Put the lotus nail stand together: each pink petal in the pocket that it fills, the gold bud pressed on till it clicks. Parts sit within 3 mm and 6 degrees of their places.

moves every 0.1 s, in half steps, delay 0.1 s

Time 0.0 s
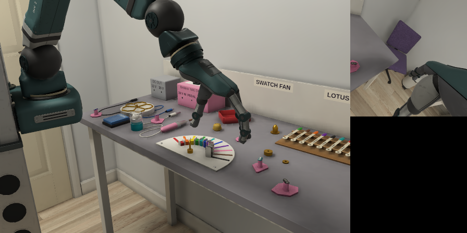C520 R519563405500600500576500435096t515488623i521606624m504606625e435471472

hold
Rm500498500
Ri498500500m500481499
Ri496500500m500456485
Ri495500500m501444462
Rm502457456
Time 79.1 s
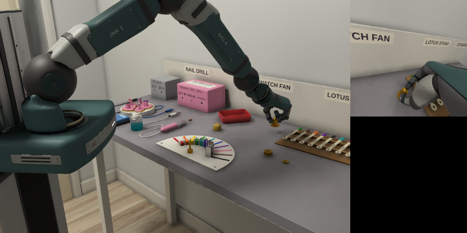C520 R582605525504589546600498494004t515533624i515561625m506543571e495499470

R500494500m500500497
R500500500m500500497
hold
R498498500m500500497
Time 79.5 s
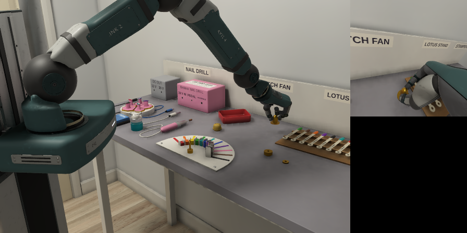C520 R582604525504589546600498494004t515533624i515561625m506544568e494498470

R493494505500498500500
R480488513500496500500m500500497
R453478527500492500500
R425468541500488500500
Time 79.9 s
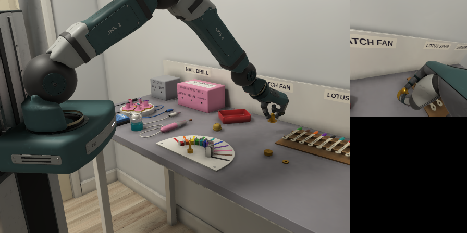C520 R578602527503589546600498496004t515533624i515561625m507544564e493496470

R407462556500484500500m500501499
R396466562500482500500
R392478564500480500500
R390488566500478500500
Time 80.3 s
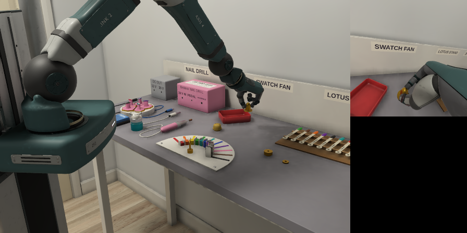C520 R555594540498589546599497510005t515533624i515561625m507544563e480485474

R389496569500478500500
R389500569502478500500
R390500566500478502500
R388500567500478502500
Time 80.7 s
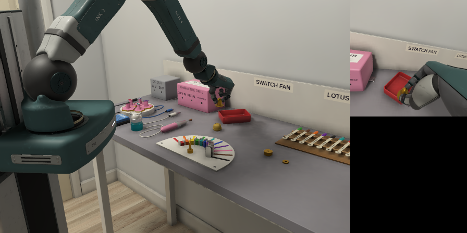C520 R534594552491589545597497524005t515533624i515561625m507544563e473482478

R389500569500476500500
R389498569502476500500
R388500567502476502500
R388500567500476502500
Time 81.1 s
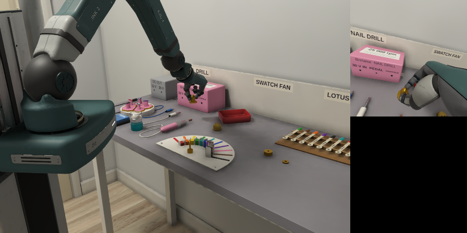C520 R507594567483589543590497543005t515533624i515561625m507544563e462480485

R388500567500476500500
R388500567502476500500
R388500567502476500500
R388498567500478502500
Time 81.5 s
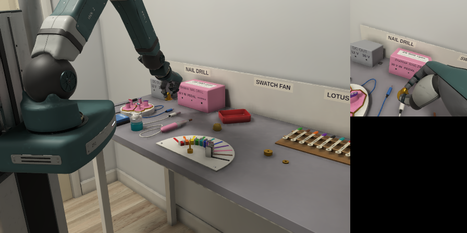C520 R484594581476589539581496559005t515533624i515561625m507544563e453481491

R388500565500478502500
R392504562502478500500
R407510554502482500500
R429516541500486500500
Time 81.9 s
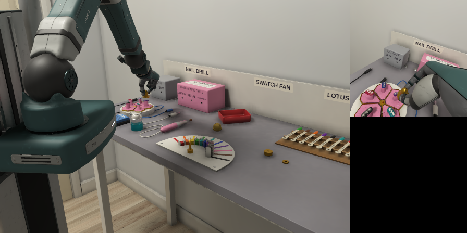C520 R464595593470588536572496569005t515533624i515561625m507544563e447483496

R457518524500492500500
R479518509
R492512503
R498508500
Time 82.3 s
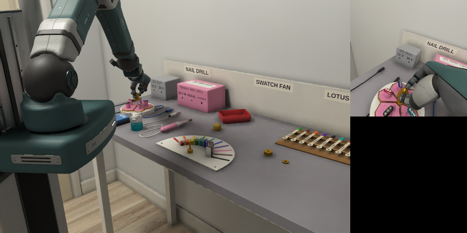C520 R456599597468588534568497573005t515533624i515561625m507544563e443488501

hold
hold
R500500500500500500500
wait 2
R498504498
R498510498502500500500
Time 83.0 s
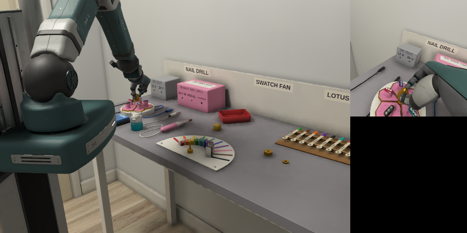C520 R456599598468588534568497573005t515533624i515561625m507544563e443488501

R498516500
R498518500
R498514500
R500510500
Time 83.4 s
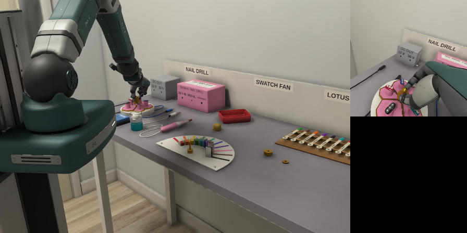C520 R455603598468588535568496573005t515533624i515561625m507544563e443490503

R500508500
R500508498
R500508498
R500506500
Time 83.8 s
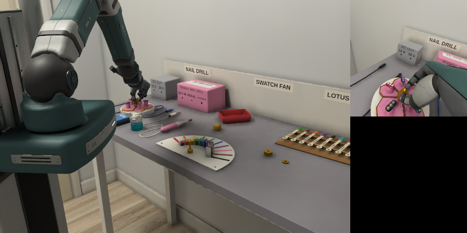C520 R455605598468588535568496573005t515533624i515561625m507544563e443491503

hold
hold
hold
R500504500t503521493i503480493
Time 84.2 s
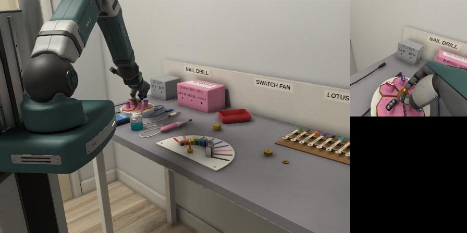C520 R455605598468588535568496573005t515533624i515561625m507544563e443492504

R500508500t505532486i506469485m500500501
R500510498t505533485i507468484
R500512500m500501500
R500514500
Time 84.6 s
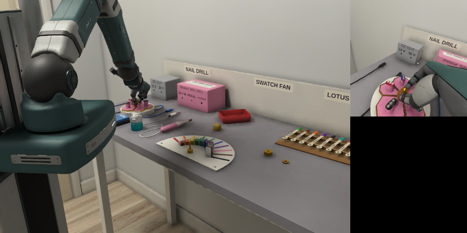C520 R455606598468588535568495573003t516534624i516561625m507545564e444492504

R500516500i507468484
R500516500
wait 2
R500510502t501517494i503483494
R500504502t499500500i500499500
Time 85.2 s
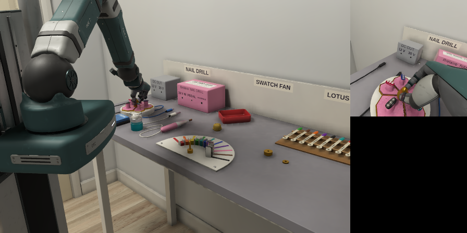C520 R455606597468588536568495573003t516535624i516561625m507545563e444493504

R500500500500500500500t500498500i500502500
R500496500t500498500i500503500
R500484498
R499466496
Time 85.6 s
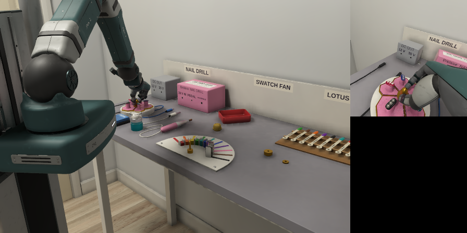C520 R455605597468588535568495573008t516531624i515564625m507545563e443491503

R498452488t501498500i500499500m500500501
R497442482t500498500i499500500m500499505
R496436470m500498507
R492432459t499498500i500501500m500499504
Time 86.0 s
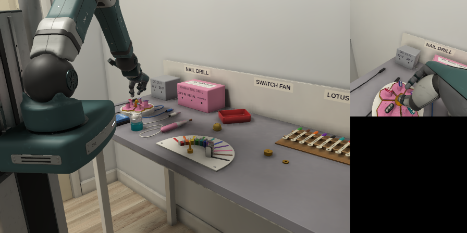C520 R455593593468588536568495573009t516530624i515564625m507544567e442482496

R490436447500500500500m500500502
R489442439m500500502
R488450433
R488458433
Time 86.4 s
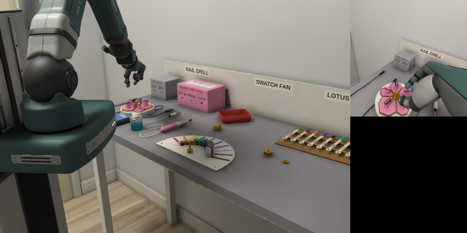C520 R453580580469588536568495573011t515529624i515565625m507543570e439470482

R487470441m500500502
R491482453
R494492473m499500502
R497498492500500502500m499500502
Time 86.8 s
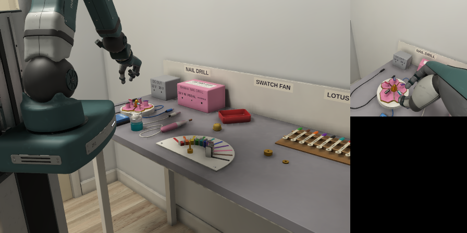C520 R451575570469588536569495573011t515529624i515565625m507543572e437465473

Rm500500502
hold
R500500500500500500500
hold
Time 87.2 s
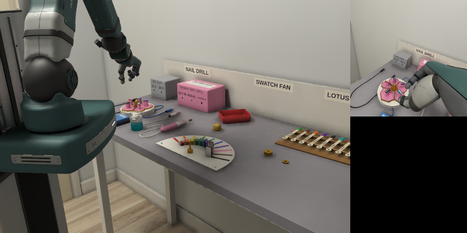C520 R451575570468588536569495572011t515528624i515565625m507543574e437465473

hold
hold
hold
hold
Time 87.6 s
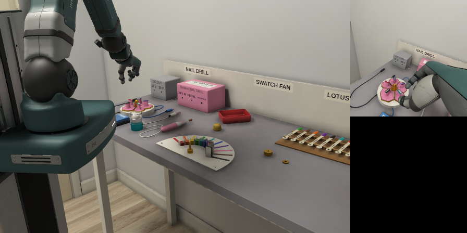C520 R451575570468588536569495572011t515528624i515565625m507543574e437465473

hold
hold
hold
hold
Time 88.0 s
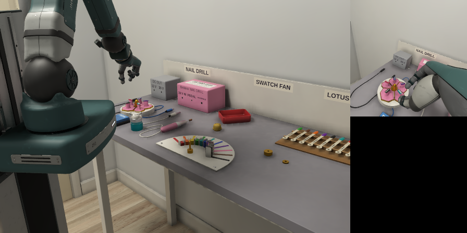C520 R451575570468588536569495572011t515528624i515565625m507543574e437465473

done
